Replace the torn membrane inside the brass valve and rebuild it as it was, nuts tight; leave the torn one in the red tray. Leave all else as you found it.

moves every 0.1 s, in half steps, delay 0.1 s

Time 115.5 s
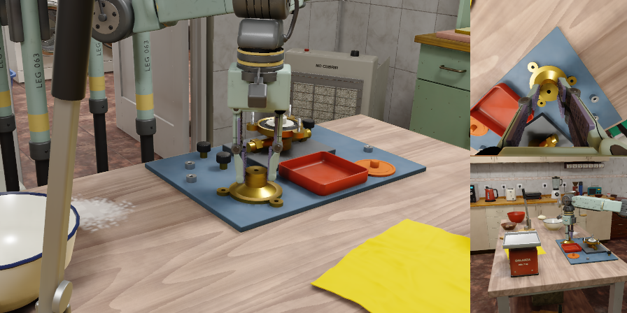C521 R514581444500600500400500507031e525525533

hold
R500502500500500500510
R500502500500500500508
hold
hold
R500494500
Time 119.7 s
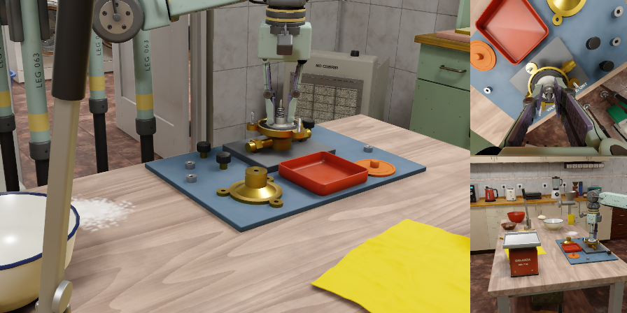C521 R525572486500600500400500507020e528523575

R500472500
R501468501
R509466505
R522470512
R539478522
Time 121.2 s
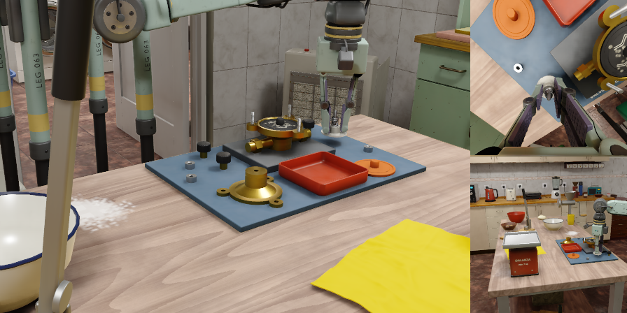C521 R551580500500600500400500507020e526527587

R499516499
hold
hold
R500502500500500500510
R500502500500500500509
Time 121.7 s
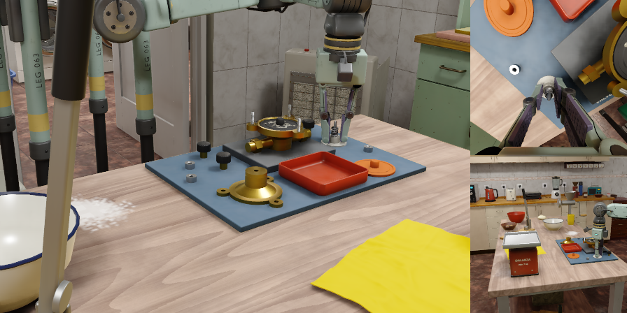C521 R551585501500600500400500507020e526529587

hold
hold
R499498499
R499486499
R500470500
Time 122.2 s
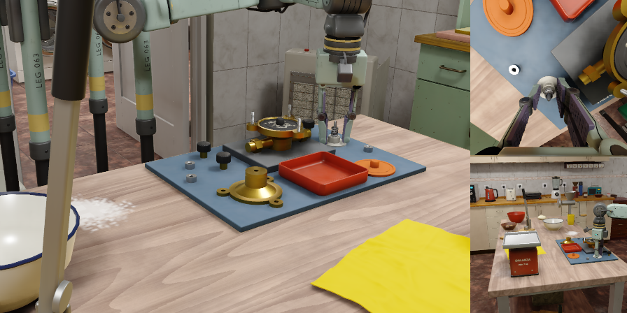C521 R551586500500600500400500507029e526529587

R500456500
R500450500
R500446500
R499444499500500500495
R485448492
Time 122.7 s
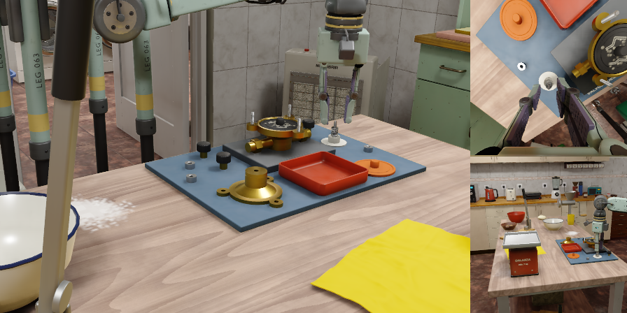C521 R551575500500600500400500507029e526524586

R468454482
R442466469
R421478456
R411492450
R412500451
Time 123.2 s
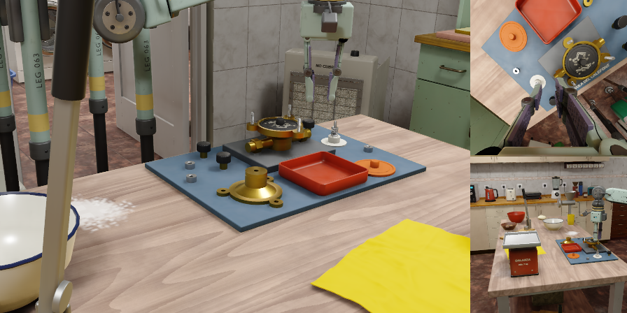C521 R540564495501600500400501507024e525517582

R430506464
R453512477
R477516487
R491518495
R500512500
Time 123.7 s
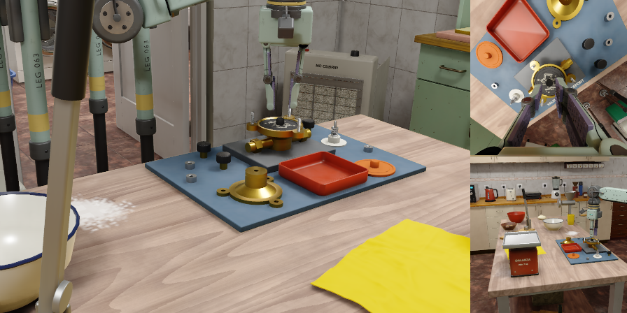C521 R525566486501600500400501507024e526516575

hold
hold
hold
R500506500
R501514499
R501520499
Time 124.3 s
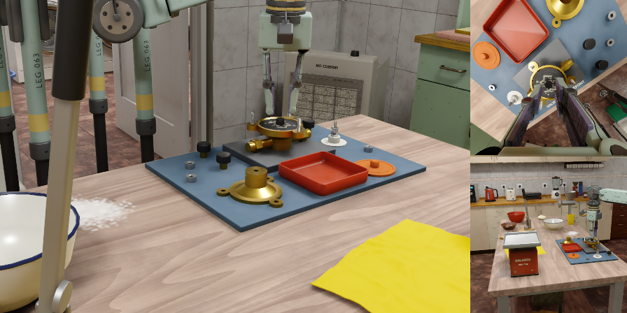C521 R525568486500600500400500507024e526517576

R500522500
R500518500
R500510500500500500485
R500506500
hold
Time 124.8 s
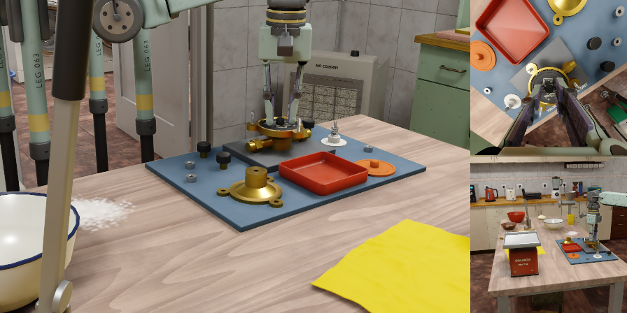C521 R525572486500600500400500507024e527519576

hold
hold
hold
R500496500
R500490500
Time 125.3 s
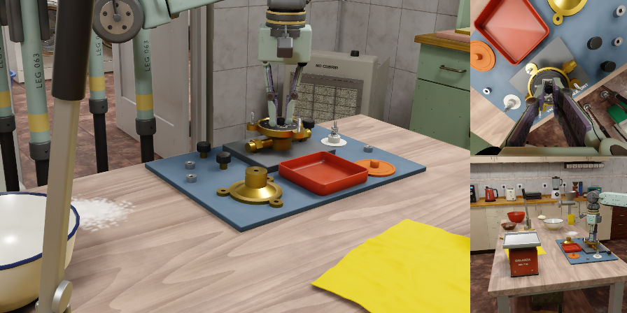C521 R525573486500600500400500507012e527519576

R500482500
R500474500
R500470500
R500470500
R500472497
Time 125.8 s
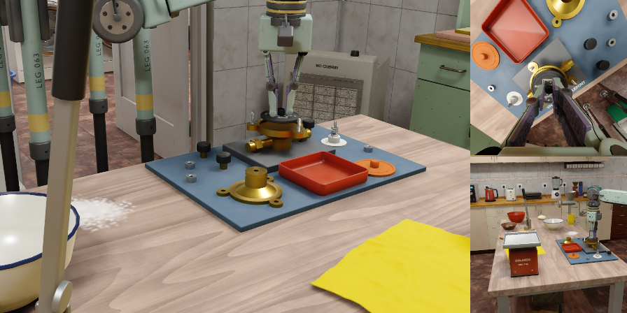C521 R525568486500600500400500507012e526517576

R508476485
R519482466
R534490439
R544498418
R550506405
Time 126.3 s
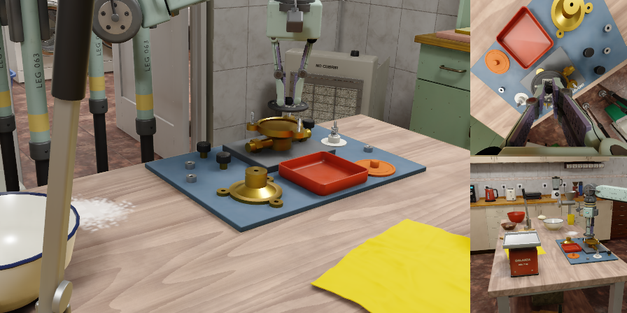C521 R529562479500600500400500507012e526514568

R549516407
R540526426
R527534449
R514538475
R505540491
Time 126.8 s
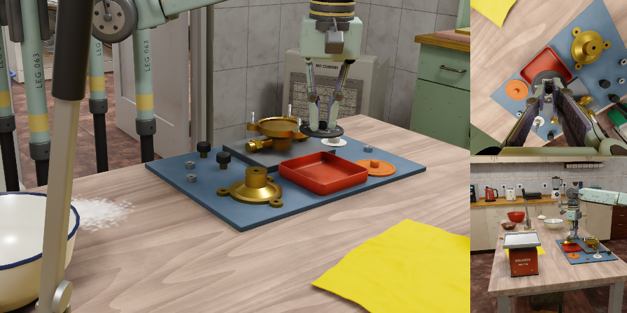C521 R539567459500600501400500507012e526518547

R501536499
R501530501
R500518503499500501500
hold
hold
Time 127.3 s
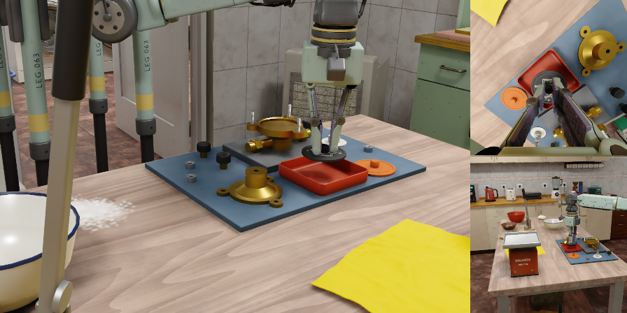C521 R540575458500600500400500507012e527522547

hold
R499508499
R499516499
R500528500
R500532500
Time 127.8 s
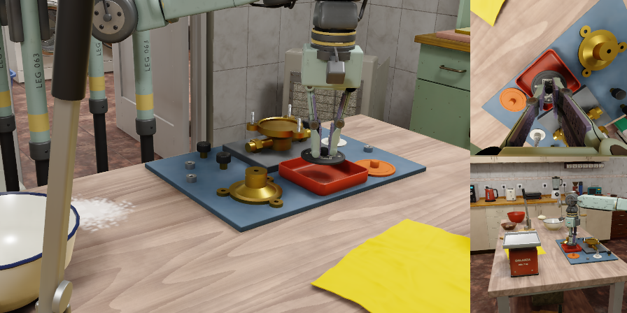C521 R540577458500600500400500507012e528522548

R500534500
R500530500
R500520500
R500510500
R500504500
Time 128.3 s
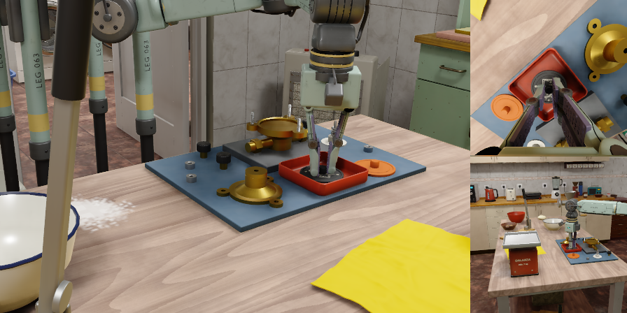C521 R540584458500600500400500507012e529526548

hold
hold
R500502500500500500510
R500502500500500500508
hold
hold
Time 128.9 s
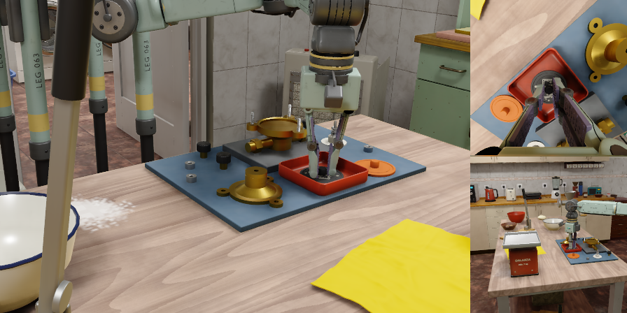C521 R540584458500600500400500507018e529526548

R500492500
R500480500
R500466500
R500460500
R504462501500500500503
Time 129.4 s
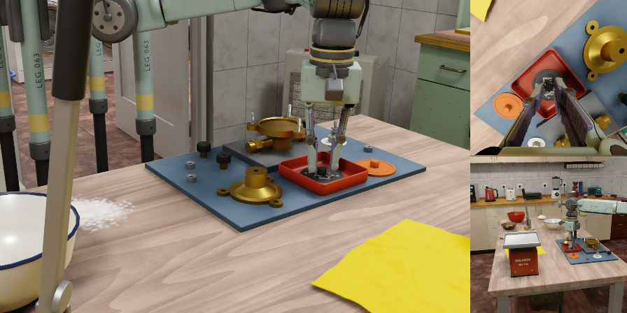C521 R540581458500600500400500507020e528524548

R513470506
R528480514
R544488520
R557496527
R564504531
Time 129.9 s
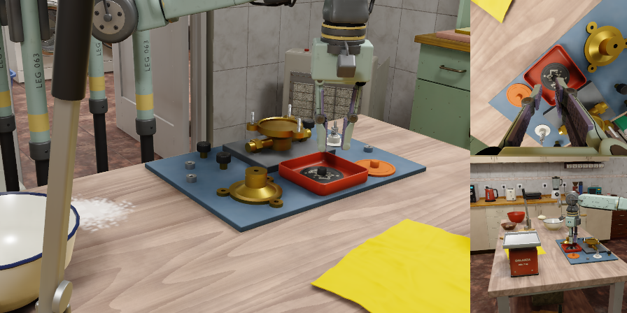C521 R545574461500600500400500507023e528521549

R567510533
R564516531
R551522524
R535528518
R520524510
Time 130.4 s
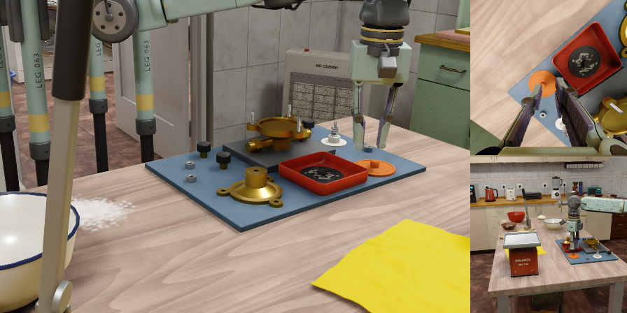C521 R561577468499600500400499507023e529524553

hold
hold
hold
hold
R500506500
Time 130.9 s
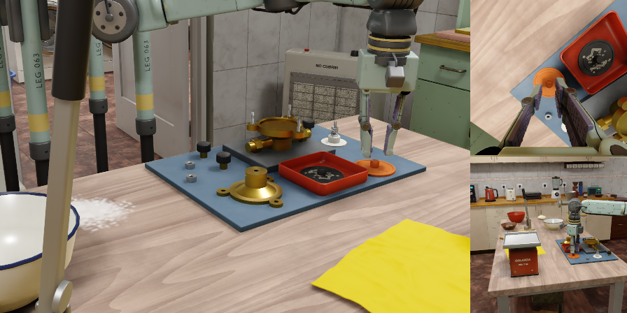C521 R563580470500600500400500507023e529526553

R499514499
R499520499
R499522499
R500518500
R500512500500500500486
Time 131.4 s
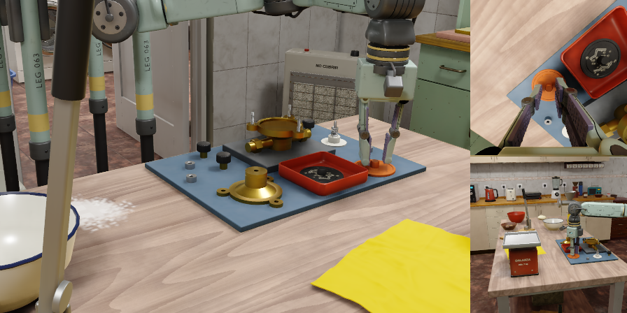C521 R563584470500600500400500507023e529527553

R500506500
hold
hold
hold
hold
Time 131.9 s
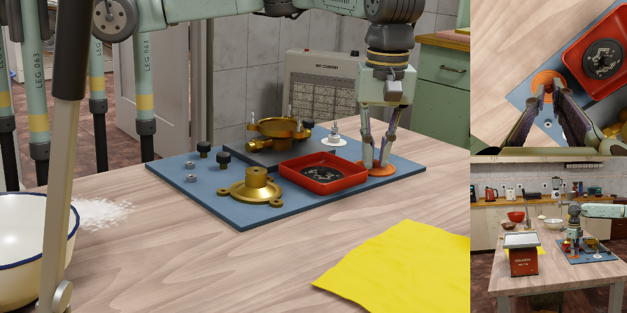C521 R563585470500600500400500507013e530528554

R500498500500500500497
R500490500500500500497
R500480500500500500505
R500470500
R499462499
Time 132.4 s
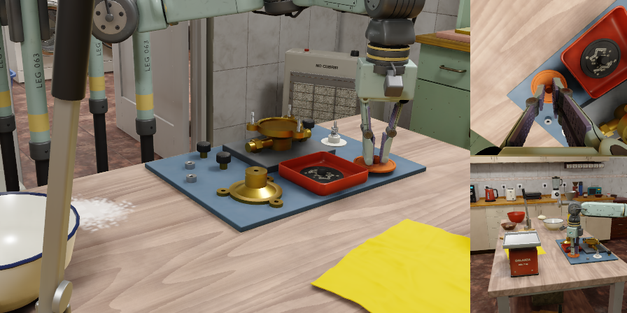C521 R563583470500600500400500507013e529527553

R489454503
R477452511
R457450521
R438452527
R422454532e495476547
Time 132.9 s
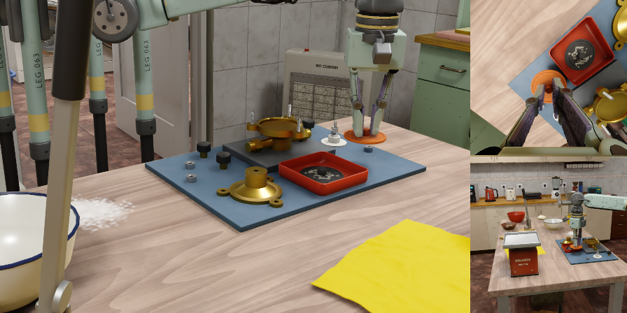C521 R557570472500600499400500507013e528521557

R416462537
R414470539
R414480539
R420490535
R429500531
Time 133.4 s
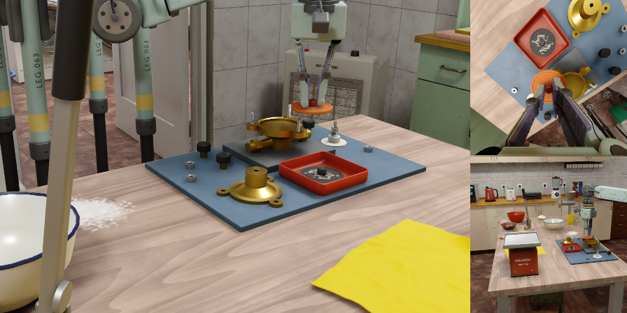C521 R537563480501600499400501507012e526515570

R446508524
R463514515
R483520507
R494524500
R500526500
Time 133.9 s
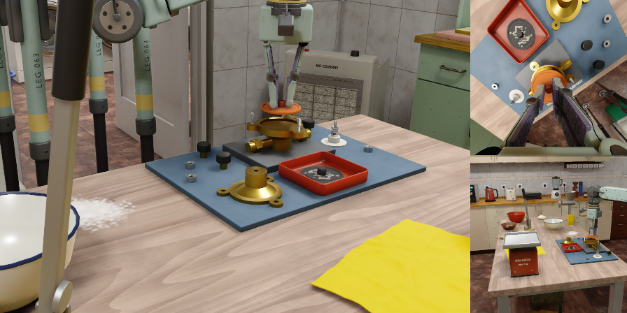C521 R525565486500600500400500507012e526515576

R500522500
R500514500
hold
hold
hold
R501504501
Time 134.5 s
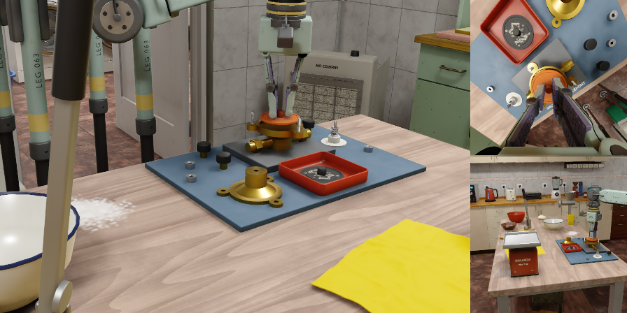C521 R525569486500600500400500507012e526517576

R500510503
R500516503
R500518500
R500514500
R500508500
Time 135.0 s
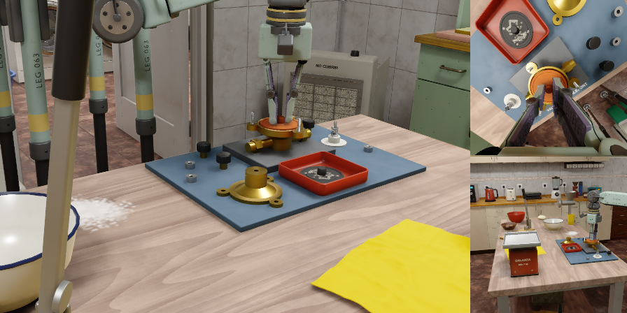C521 R525572486500600500400500507012e526518576

hold
hold
R500502500501500499510
R500502500501500499508
hold
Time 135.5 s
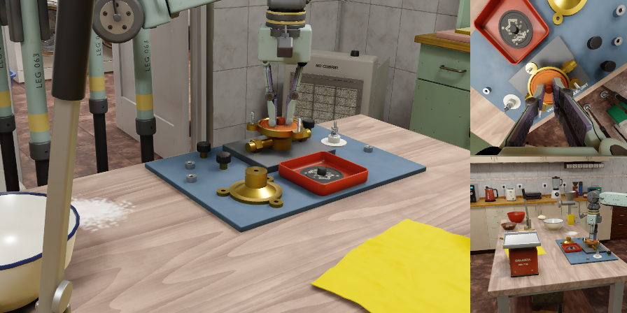C521 R525573486500600500400500507017e527518576

hold
R500492500
R500480500
R500470500
R500464500
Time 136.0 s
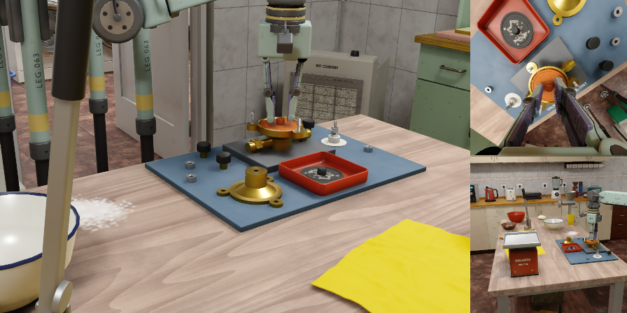C521 R525571486501600500400500507021e526517576

R507466504500500500511
R522472512
R545482524
R569492537
R586502548
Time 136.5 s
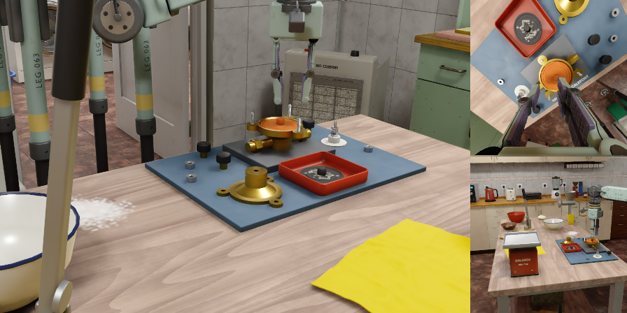C521 R531563489500600500400500507032e525514578

R590512549
R577522543
R560532532
R534536519
R513536506
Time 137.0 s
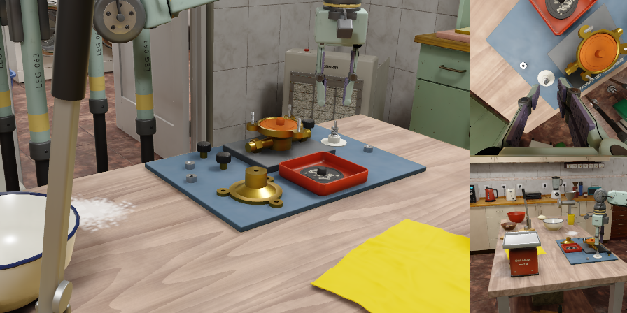C521 R550569500500600500400500507032e525519586

R501526501
hold
R500502500
hold
hold
R500510500
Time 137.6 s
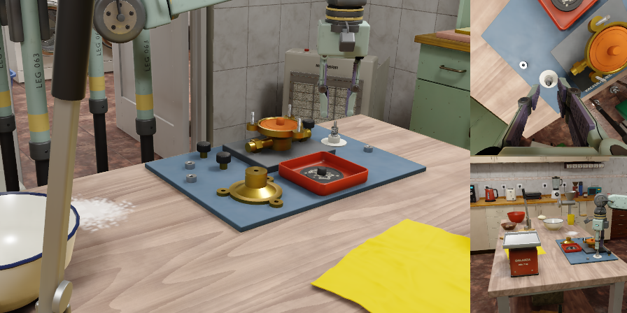C521 R551573501501600500400500507032e525522587

R500520500
R500534500
R500542500
R500542500
R500534500
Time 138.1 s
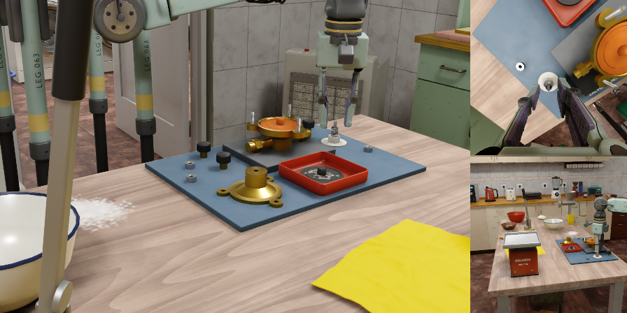C521 R551579501500600500400500507032e526525587

R500524500
R500516500500500500483
R500508500
hold
hold
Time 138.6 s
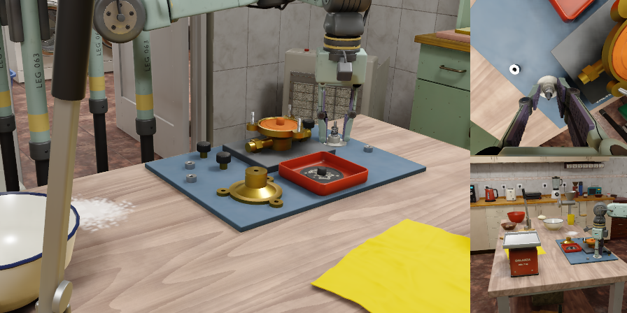C521 R551585501500600500400500507027e526527587

hold
hold
R500498500
R500490500
R500480500
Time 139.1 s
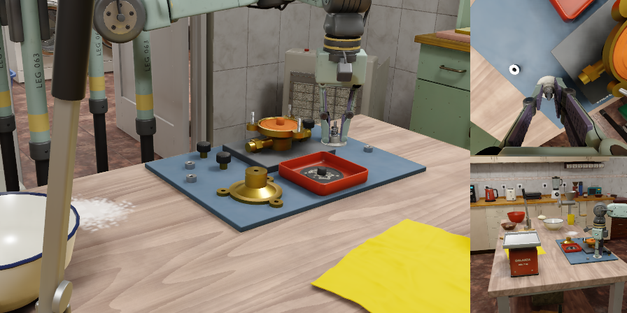C521 R551585501500600500400500507020e526528587

R500466500
R499454499
R493444496
R484442491
R469442483
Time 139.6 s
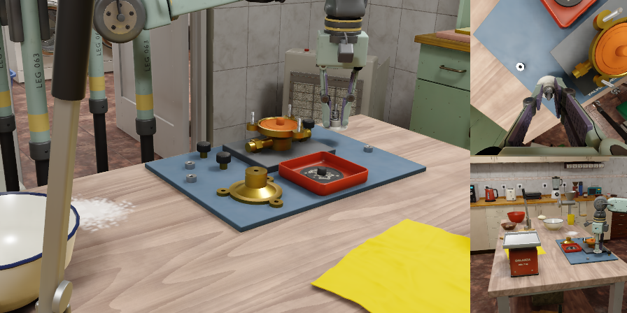C521 R551576500500600500400500507020e525523587

R455448476
R446458470
R443472468
R443484468
R442494466
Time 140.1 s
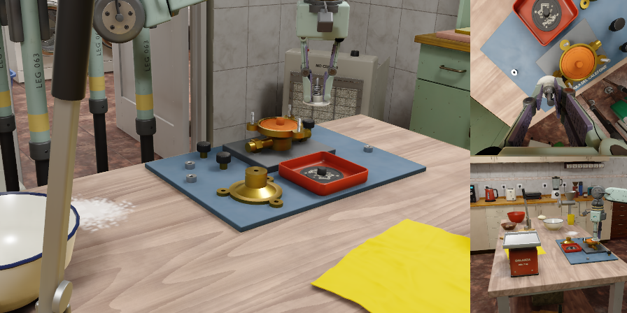C521 R539564494501600500400501507020e525516582

R445504469
R449510473
R462516479
R475518486
R490514493
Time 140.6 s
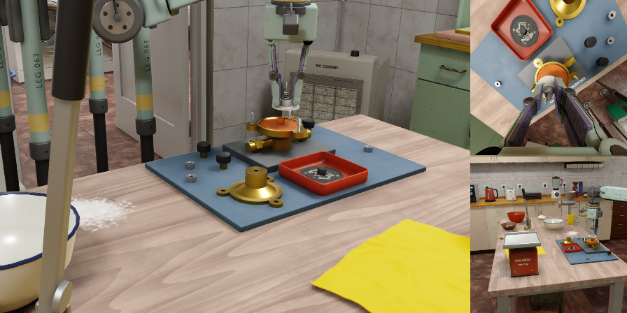C521 R526565487501600500400501507020e525514576

R496506499499500501500
R500500500
Re503508500
hold
hold
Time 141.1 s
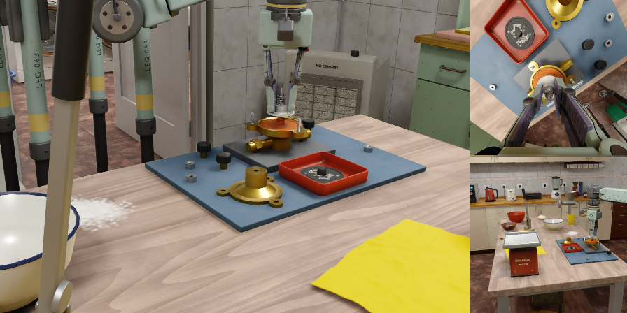C521 R525567486500600500400500507020e526515576

R500508500
R500516500
R499522501
R500524503
R501520501
